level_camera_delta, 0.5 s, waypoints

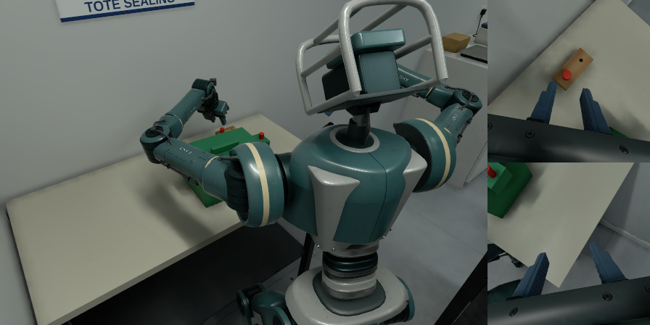R 323 565 1088, -50 87 8, 18 1 98, 60. L -80 657 1140, 20 85 49, 92 1 -39, 34. Base. Camera 763, 2 60 80, 100 -3 0

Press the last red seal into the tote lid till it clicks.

R500500500 L502515510500500500500 B500500500
